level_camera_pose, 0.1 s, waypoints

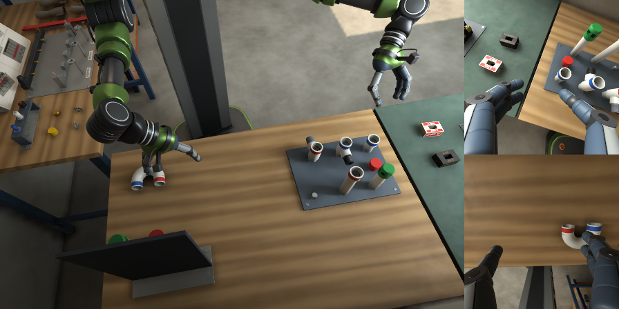R -216 686 374, 4 100 1, -98 4 -17, 126, tips 0 -72 146, 12 71 147, -12 71 147. L 419 671 562, 18 80 -58, -92 -7 -38, 56, tips 0 37 146, 12 -36 147, -12 -36 147. Base. Camera 810, -6 87 50, 100 7 0
R446671344504600501402504483126t500500500i500500500m500500500 L605668390518580442408493462056t500500500i500500500m500500500 B500500500

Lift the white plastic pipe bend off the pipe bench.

R424675343506600499402506482126i500501500m500501500 L597670377513571431402496478044t500497499i500503499m500503499 B501500500
